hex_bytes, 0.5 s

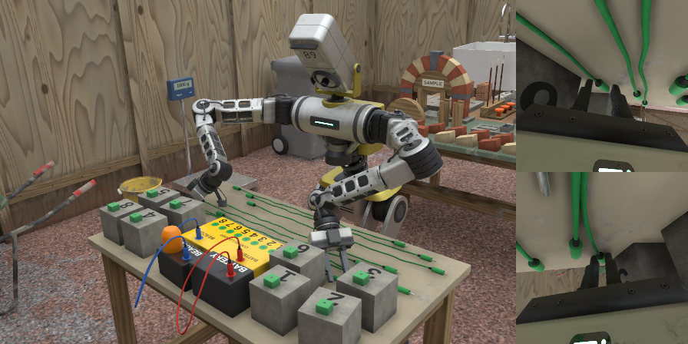R -296 708 1567, -69 70 17, -25 0 -97, 13. L 169 709 1098, 12 71 -70, 99 0 17, 34. Base. Camera 724, -2 35 94, 100 5 0

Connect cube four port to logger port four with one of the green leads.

800800800800800800FFF800800800800800800FFF800800800
